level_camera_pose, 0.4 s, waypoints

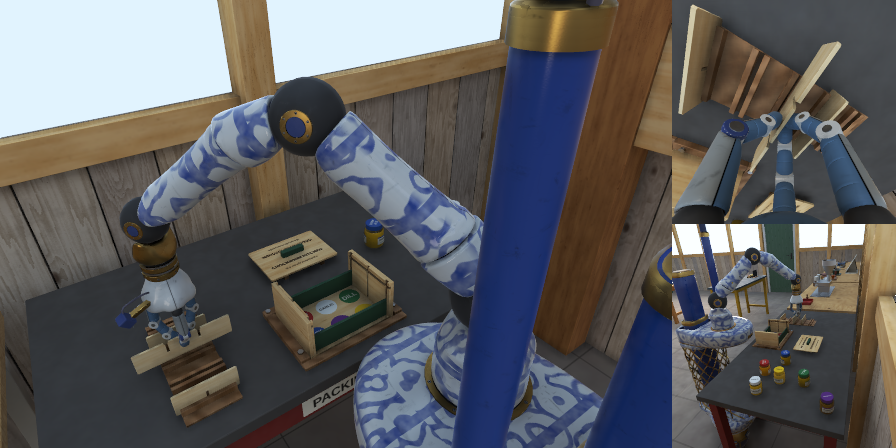R -313 598 608, 0 100 0, -55 0 84, 0, tips 0 -10 147, 6 4 146, -5 4 146. Base. Camera 660, -2 52 86, 100 5 0
R422649402500600500445500584000t500500500i500500500m500500500 B500500500

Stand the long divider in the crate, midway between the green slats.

R422645402501600500445501584024t500524485i474484478m525484478
